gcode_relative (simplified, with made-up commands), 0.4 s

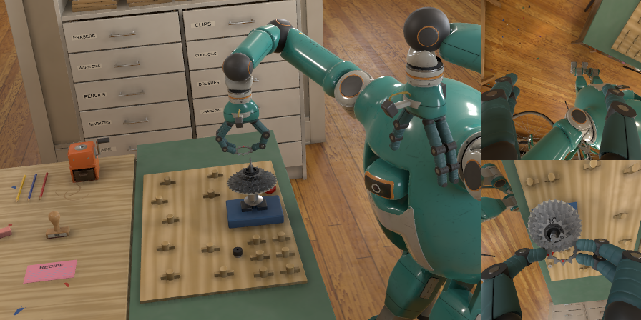R 350 -340 209, 0 0 -100, 90 -44 0, 40, tips 0 -28 130, 12 29 131, -12 29 131. L 302 320 470, 0 0 -100, 0 -100 0, 126, tips 0 75 145, 12 -74 147, -12 -74 147. Base. Camera 1024 1226 1092, -34 -81 -47, -90 42 -7

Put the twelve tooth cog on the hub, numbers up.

T1 G91 G1 X-11.4 Y10.4 Z-42.6 A-0.3 B0.3 C4.6 S25.7
